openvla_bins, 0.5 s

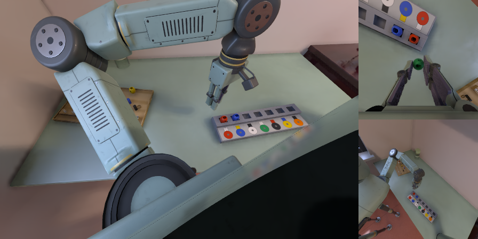R 130 -67 427, -1 54 84, -81 48 -32, 25. Base. Head -27 57. Camera 427, 0 -54 -84

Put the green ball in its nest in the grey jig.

221 134 126 128 138 143 46 128 128 128 128 128
